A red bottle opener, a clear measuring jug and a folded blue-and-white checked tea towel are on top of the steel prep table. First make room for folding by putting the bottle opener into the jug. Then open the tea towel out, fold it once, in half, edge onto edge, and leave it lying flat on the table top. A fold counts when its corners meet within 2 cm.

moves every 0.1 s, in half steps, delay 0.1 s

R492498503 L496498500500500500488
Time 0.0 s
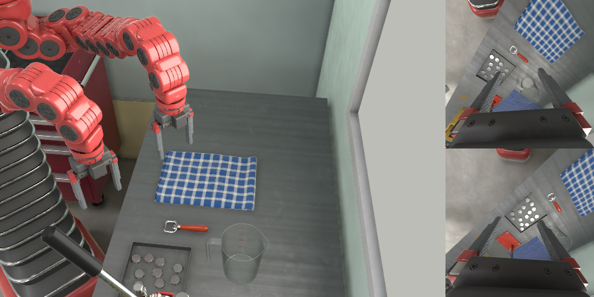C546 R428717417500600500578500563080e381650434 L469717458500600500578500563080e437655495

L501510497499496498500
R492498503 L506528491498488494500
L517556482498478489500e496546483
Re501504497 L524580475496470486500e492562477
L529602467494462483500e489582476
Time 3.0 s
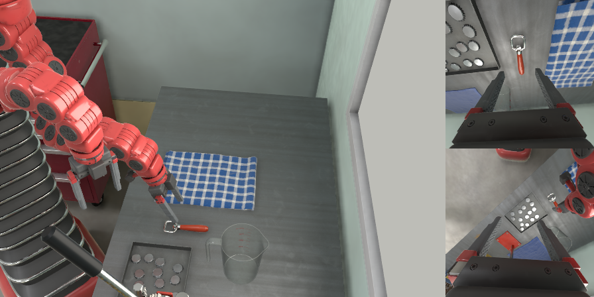C546 R428717417500600500578500563080e382650435 L468776452534594496513500599068e398721470

L496494500
hold
hold
L496496500
hold
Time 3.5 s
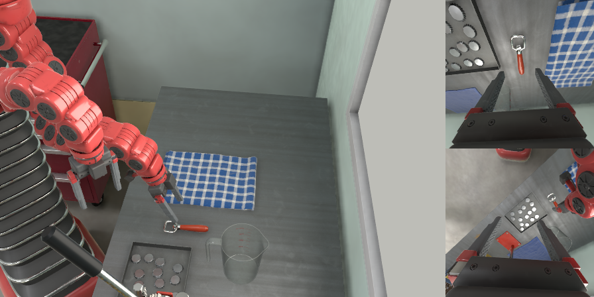C546 R428717417500600500578500563080e382650435 L468775452534594496513500599068e398721470

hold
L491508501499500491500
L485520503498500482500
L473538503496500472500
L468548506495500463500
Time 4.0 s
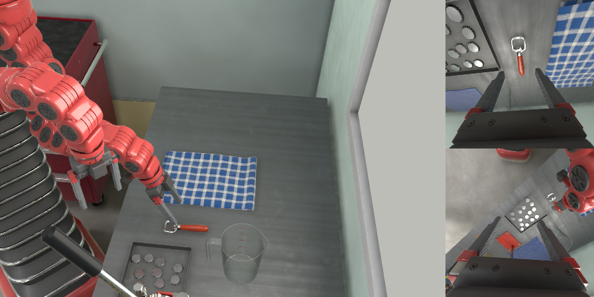C546 R428717417499600500578500563080e382650435 L467778452539592495513500599068e395723470

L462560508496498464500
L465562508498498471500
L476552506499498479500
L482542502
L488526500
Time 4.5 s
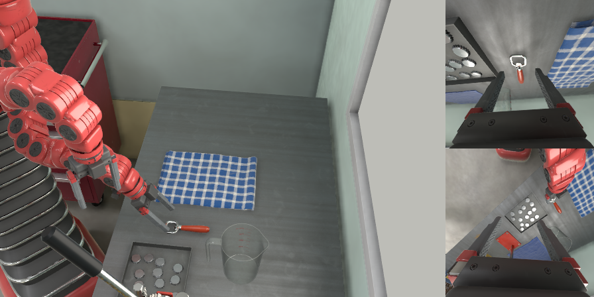C546 R427717417500600500578500563080e382650435 L460789453556582493512500599068e375735472

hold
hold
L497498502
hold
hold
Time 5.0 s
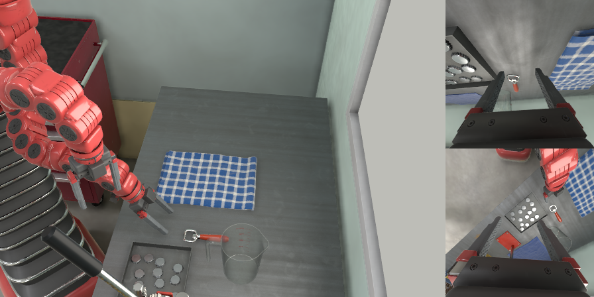C546 R428717417500600500578500563080e382650435 L459792453557582493512500599068e372738473

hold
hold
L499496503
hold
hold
